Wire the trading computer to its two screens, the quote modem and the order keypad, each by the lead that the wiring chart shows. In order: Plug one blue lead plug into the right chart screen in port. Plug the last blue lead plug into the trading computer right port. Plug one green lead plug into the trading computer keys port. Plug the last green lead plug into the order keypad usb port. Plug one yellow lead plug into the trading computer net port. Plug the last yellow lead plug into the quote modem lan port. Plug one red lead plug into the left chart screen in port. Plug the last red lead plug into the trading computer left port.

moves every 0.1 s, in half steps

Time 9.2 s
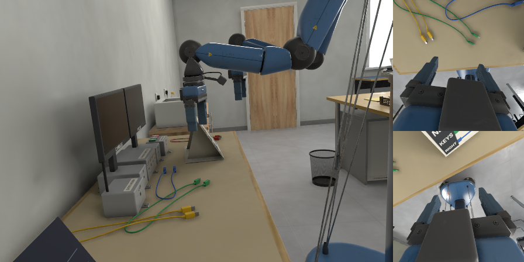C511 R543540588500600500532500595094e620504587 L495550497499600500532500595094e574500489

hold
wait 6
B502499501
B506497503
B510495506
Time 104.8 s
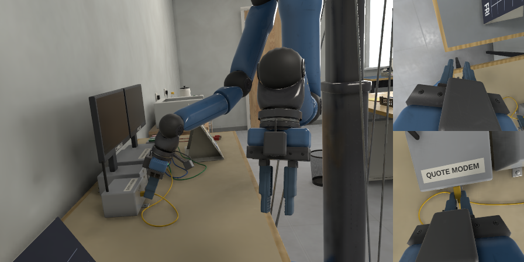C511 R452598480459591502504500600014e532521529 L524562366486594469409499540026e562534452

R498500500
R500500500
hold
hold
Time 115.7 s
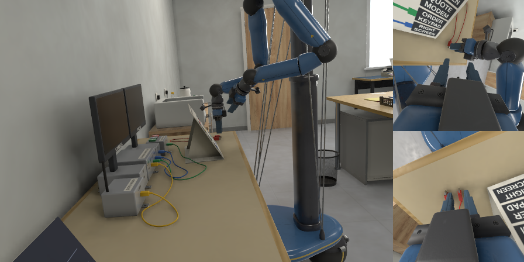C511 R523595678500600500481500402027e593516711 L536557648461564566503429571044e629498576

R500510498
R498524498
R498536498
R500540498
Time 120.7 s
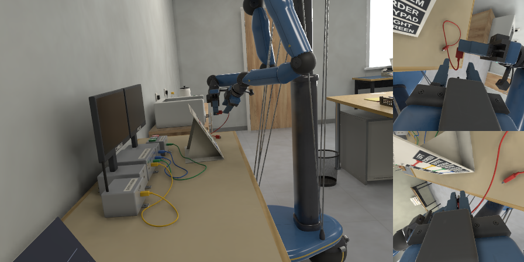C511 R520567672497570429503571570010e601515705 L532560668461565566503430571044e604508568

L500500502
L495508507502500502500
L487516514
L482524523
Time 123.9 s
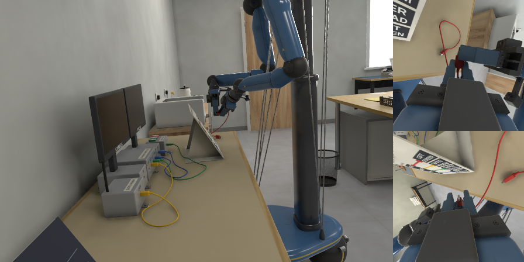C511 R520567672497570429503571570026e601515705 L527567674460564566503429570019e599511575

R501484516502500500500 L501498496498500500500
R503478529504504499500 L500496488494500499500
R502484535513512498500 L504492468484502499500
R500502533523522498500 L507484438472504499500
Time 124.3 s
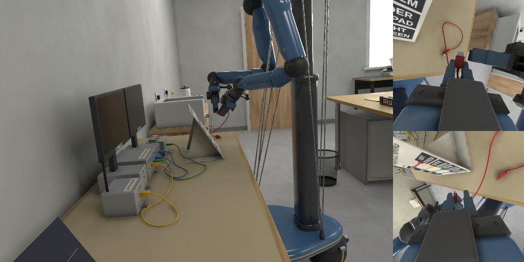C511 R520563678494574433507568573026e602515704 L527566671461568562504433574019e600511574

R502524525533534496500 L510478410460504497500
R505546517541542489500 L509470392450504495500
R506558513545546486500 L509470392448502493500
R506562511546548484500 L508476412458502494500
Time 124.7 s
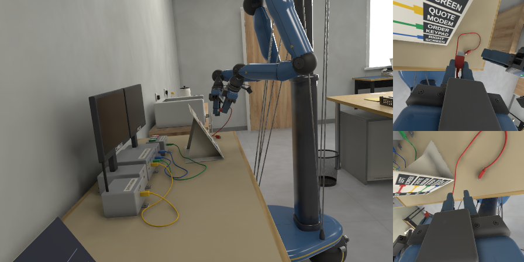C511 R521572682485590460534543584026e609513708 L529561650465586538504461592019e607508572

R508562512542548479500 L504486444472502497500
R508560512539548475500 L501494474486500498500
R510558510533544475500 L499498492494500499500
R509558508524534480500
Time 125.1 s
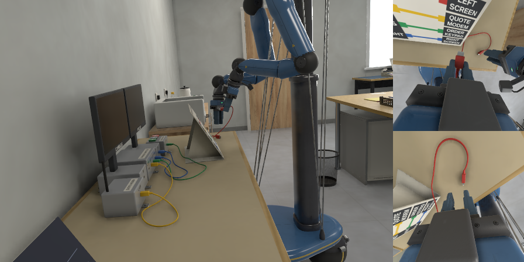C511 R523585684493599493567510574026e602515713 L530559642467591526505474596019e608508573

R508552503515522486500
R504540501507510493500
R502524500
R502510500 L500500500
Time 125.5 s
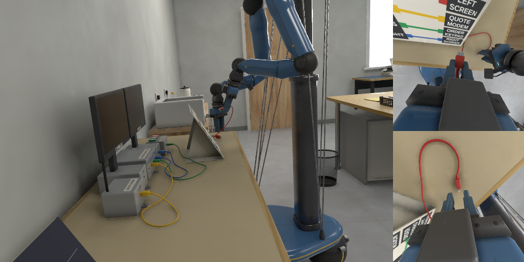C511 R524595685500600500574500567026e597516712 L530559642466590526505474596019e608508572

hold
hold
hold
R500510500500504498500
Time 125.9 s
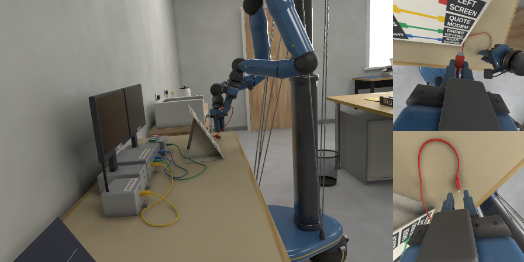C511 R524595685500600500574500567026e597516712 L530559642466590526505474596019e608508573

R502524502
R500536502498506500500
R500540502498506500500
R500532500500504500500
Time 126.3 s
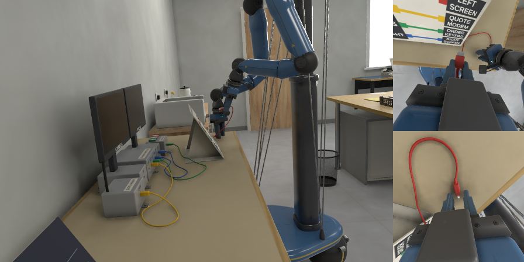C511 R524603685501600499577500564026e595516711 L530559642466590526505474596019e608508573

R500520500
R500508500
hold
hold
R500500500500502500474
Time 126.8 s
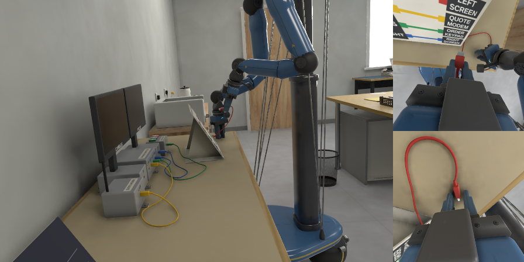C511 R524605685500600500577500563026e594516710 L530559642466590526505474596019e608508573

hold
R500500500500500500500
hold
hold
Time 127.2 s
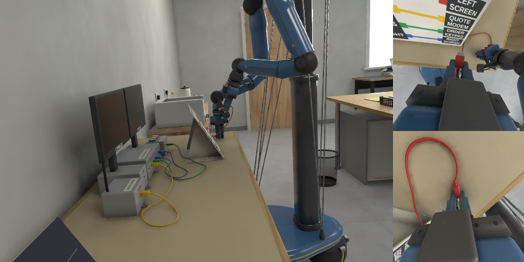C511 R524605685501600500578500563010e594516710 L530559642466590526505474596019e608508573

hold
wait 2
R500484500
R500468500
R502448500500496500500
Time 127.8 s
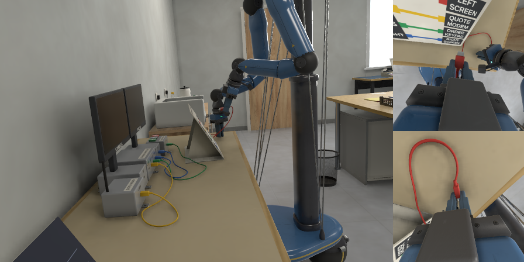C511 R524601685500600500578500563010e595516711 L530559642466590526505474596019e608508573

R504434503500490500500
R507434505500476500500 L501498496
R513440508500462500500 L502496488496500501500
R519448509500446500500 L506488467489498504500
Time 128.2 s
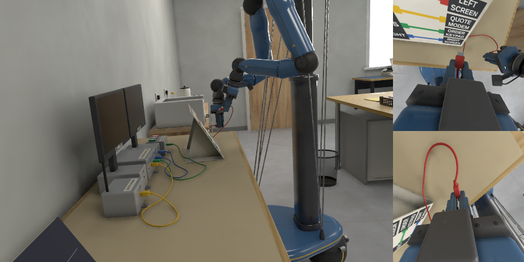C511 R526587686500600499565500576010e600515712 L530558641466591525505475597019e609507572

R520458512500436500500 L510480443482498507500
R520460512502434500500 L515472417476500508500
R522460512502434498500 L518468402474500509500
R522460512500432498500 L516472413476500510500
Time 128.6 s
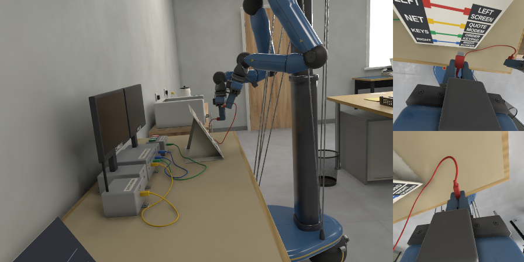C511 R530578689500600500522500598010e606514714 L533553624461591511505490599019e618502568

R522462514500432500500 L511480439481500507500
R520462514500432500500 L504488466
R520462514500432500500 L500496488496500501500
R520460514500432500500
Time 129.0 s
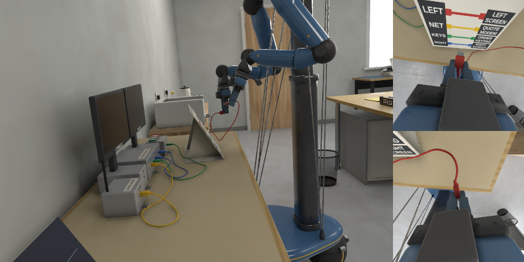C511 R535570692500600500471500596010e611512715 L534550616458590503506500600019e623498567

R522460512502432500500 L500500500
R522460512502432500500
R522462512500432498500
R520462512500432500500
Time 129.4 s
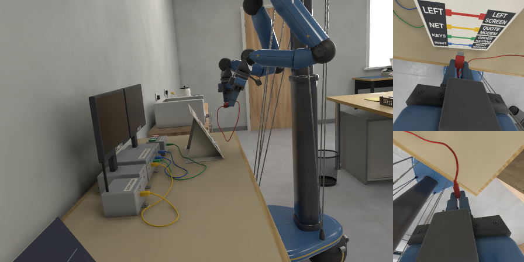C511 R540561694500600500427500569010e616511716 L534550616457590503506500600019e623498567

R520462514500434500500
R520462514500436500500
R518466511500442500500
R513476506500456500500
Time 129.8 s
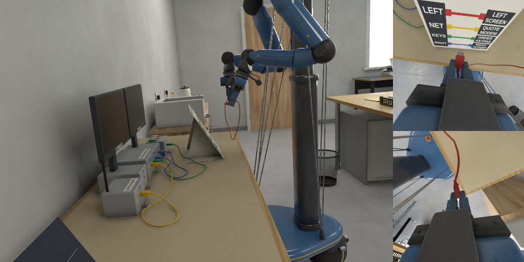C511 R544553697500600500404500527010e621509716 L534550616457590503506500600019e623498567

R508484503500472500500
R504492503500486500500
hold
hold
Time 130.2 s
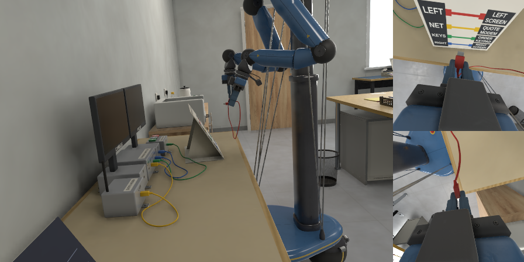C511 R545551698500600500401500514010e621509716 L534550616457590503506500600019e623498567

hold
hold
hold
hold
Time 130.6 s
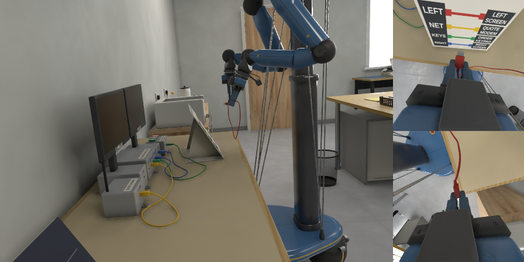C511 R545551698500600500401500514010e621509716 L534550616457590503506500600019e623498567

hold
B500501500
B500504500
B501510500
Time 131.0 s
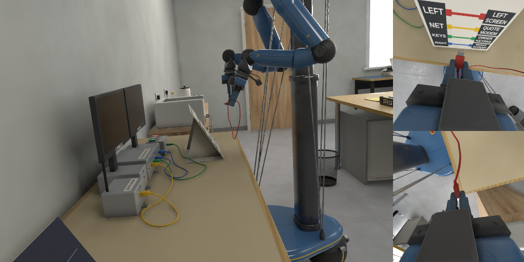C511 R545551697500600500401500514010e621509715 L534550615457590502506500600019e623498566

R500498498 B502516500
B502523500
R499498494502500498500 B502529500
B503535500
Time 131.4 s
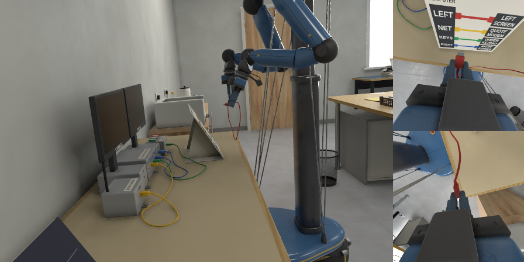C511 R544551688500600500401500515010e620509706 L533550606457590502506500600019e622498557

B504539501
B504543501
B504547500
B504551500
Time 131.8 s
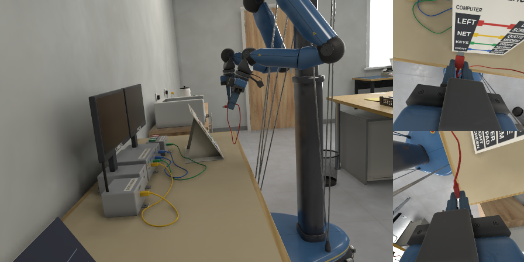C511 R541551669500600500401500514010e617509687 L530550587457590502506500600019e619498538

B505554500
L501500496 B505557501
B505558501
B505558500
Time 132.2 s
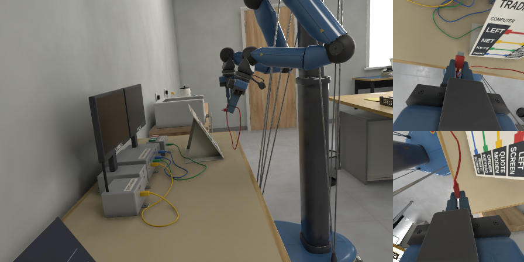C511 R538551644500600501401500514010e613509663 L527550562457590502505500600019e616498514

B506558500
B505557500
B505556501
B505554500
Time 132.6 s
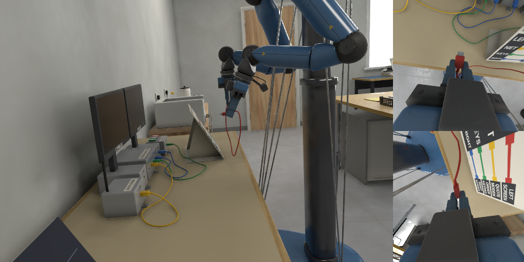C511 R534551619500600501401500514010e610509638 L523550537457590503505500600019e613498489

B505551500
B504547500
B503544501
B503540501
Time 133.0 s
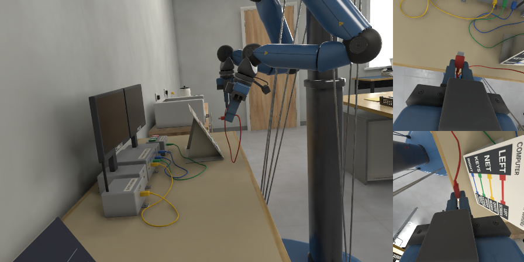C511 R531550597500600501401500514010e607509616 L520550515457590503505500600019e610498467

B503534500
B503528500
B502522500
B501517500
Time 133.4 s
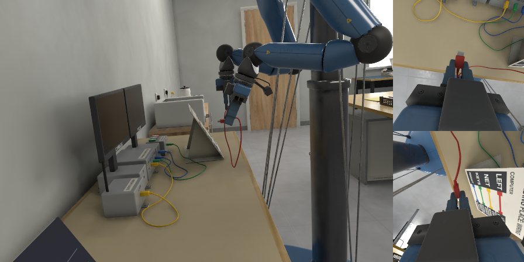C511 R529550584500600501401500514010e605509604 L519550502457590503505500600019e608498454

B501510500
hold
hold
hold
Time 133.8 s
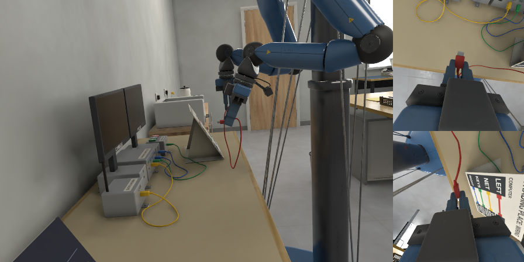C511 R529550582500600501401500514010e605509601 L518550500457590503505500600019e608498452

hold
hold
hold
R492506486500490502500 L486508501
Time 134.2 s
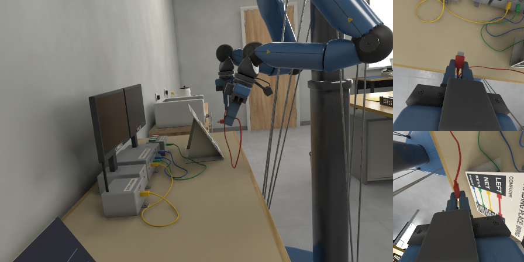C511 R529551583500600500401500514010e605509601 L518550500457590502505500600019e608498452

R485516473501480506500 L468520508
R474528456500466510500 L444534518
R460538444497452514500 L424546524
R443542434495442517500 L410556526
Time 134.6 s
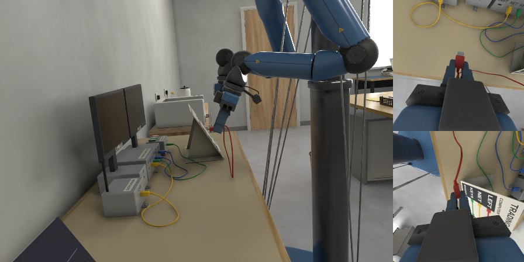C511 R523556573493600500401493489010e599510606 L507557504457590502505500600019e601506463

R429542432494438519500 L404560525
R414538437492436519500 L404560525
R405534444490436519500 L403560527
R399534451486438518500 L403560527
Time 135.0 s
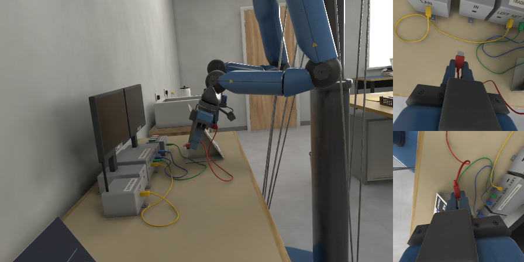C511 R506565560482598489419479446010e588514601 L486571510458591502505500600019e583514475

R396536456485438517500 L403560527500498500500
R397536462483438517500 L405560527
R398536467479440514500 L407560527
R406534472477444512500 L419558521
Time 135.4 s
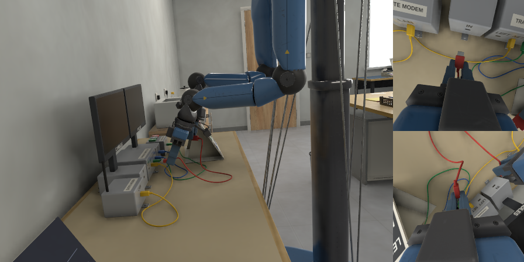C511 R484573551482593467454463419010e571517593 L465585516458591502504500600019e562517485

R417528476478450510500 L434552516
R440518483484464507500 L455546510
R463510491489478504500 L473538505
R484504497 L487528502
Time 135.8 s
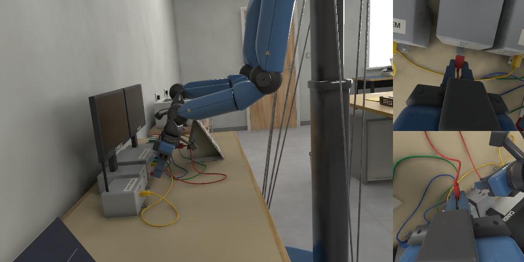C511 R470578547489587452480450415010e555516589 L454595518458591502504500600019e549515490

L494516501
R502498500500498500500 L498508500
hold
R500500500500500500500 L500500500
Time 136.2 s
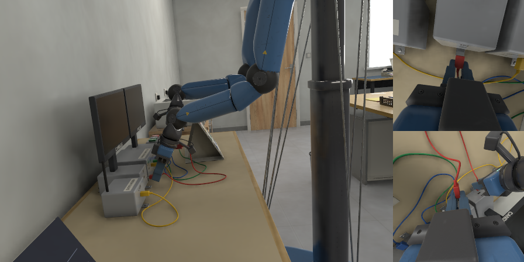C511 R469578547489586451482450416010e553516589 L453598518458591502504500600019e547515491

hold
hold
hold
L493498503
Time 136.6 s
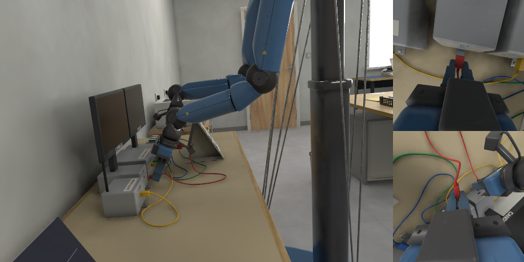C511 R469578547489586451481450416010e554516589 L452598518458591502504500600019e547515491

L487498504500500502500
L485498503
L486498501
L486500501
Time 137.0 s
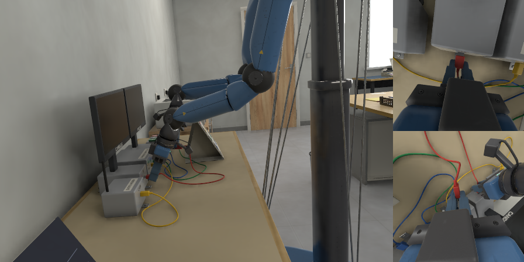C511 R469578547489586451481450416010e554516589 L449598519457590502504500600019e544514492

L486498501
L486498501
L480498500
L475498501
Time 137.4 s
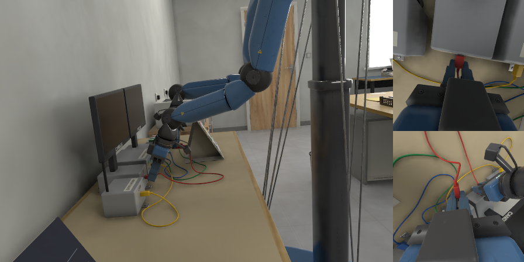C511 R470578547489586451481450416010e554516589 L448597519458591502504500600019e542514492

L475500501
L475498501
L471498503
L469498502
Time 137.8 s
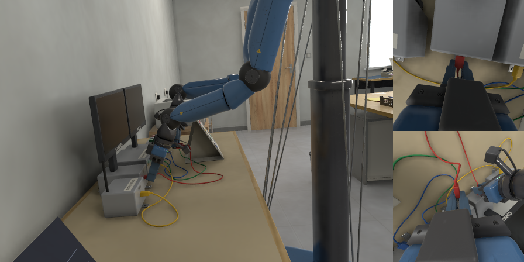C511 R470578547489586451482450416010e554516589 L448597519458591501504500600019e540513493

L471500501
L484500501
L496500501
L500500502
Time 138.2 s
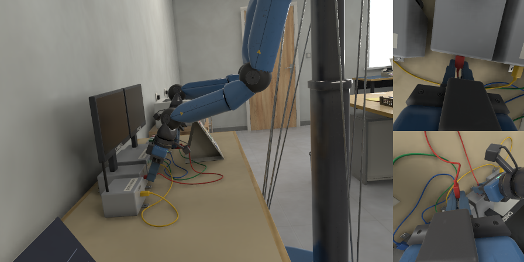C511 R469578547489586451481450416010e554516589 L448598519458591502504500600019e542514492

L504498501
hold
hold
L502498500500500500510
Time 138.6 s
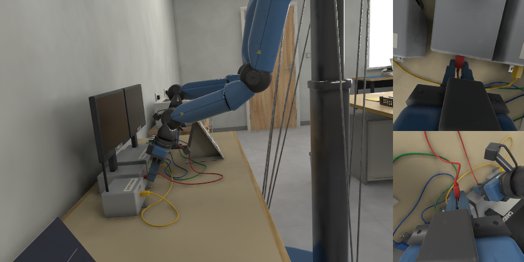C511 R469578547489587451481450416010e553516589 L448598519457590502504500600019e542514492

hold
L502500500
hold
hold
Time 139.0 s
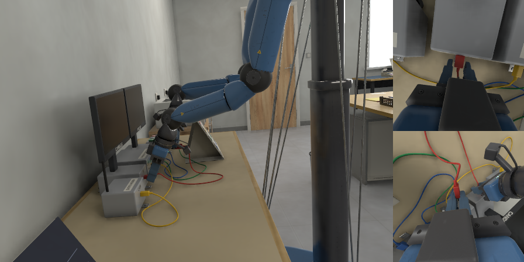C511 R469578547489586451481450416010e554516589 L448598519457590502504500600029e542514492

hold
hold
L498500500
hold
L500498500
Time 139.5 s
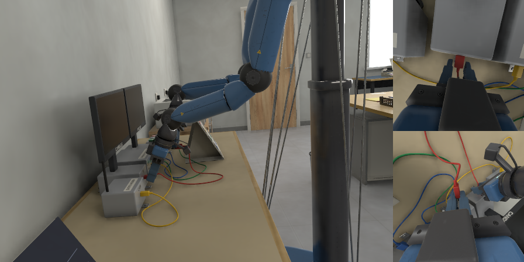C511 R469578547489587451481450416010e554516589 L448598519457590502504500600029e542514492

L502494500502500500515
L510482500
L518470501504500501500
L533460510516502499500
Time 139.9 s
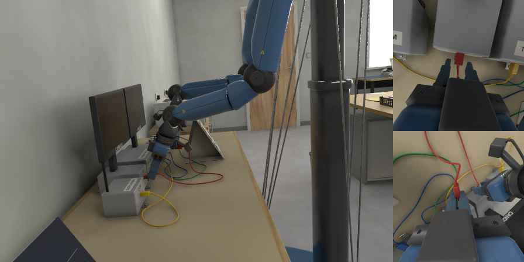C511 R469578547489586451481450416010e554516589 L450594519457590503504498600044e546515491

L543454520531506498500
L554456528545508496500
L560460536558510495500
L564462540564510494500
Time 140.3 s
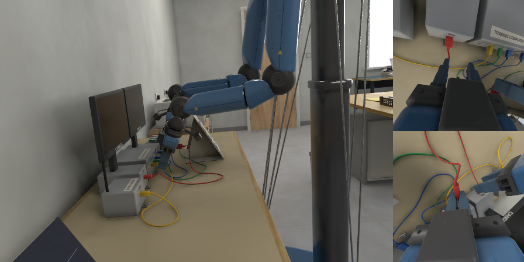C511 R469578547489586451481450416010e554516589 L461585525461586534509467594044e560517485

L561460542566510494500
L562460540567512492500
L560460538563512491500
L550466538554508492500
